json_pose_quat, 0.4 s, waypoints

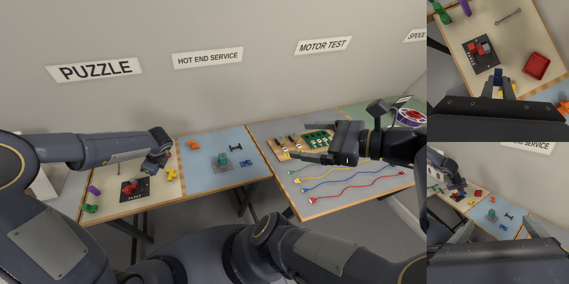R 258 -342 345, 71 47 -52, 61 -79 12, 110. L 437 133 109, 20 35 -92, 86 -51 0, 18. Base. Camera 46 -22 670, 63 -18 -76, -27 -96 0
{"right": {"position": [0.258, -0.342, 0.345], "rotation": [0.108, -0.816, -0.309, -0.476], "gripper": 0.110}, "left": {"position": [0.437, 0.133, 0.109], "rotation": [0.102, -0.850, -0.485, -0.178], "gripper": 0.018}, "base": [0.000, 0.000, 0.000]}

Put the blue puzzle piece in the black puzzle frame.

{"right": {"rotation": [0.107, -0.816, -0.310, -0.476]}, "left": {"position": [0.413, 0.206, 0.106], "rotation": [0.142, -0.703, -0.681, -0.147], "gripper": 0.009}}
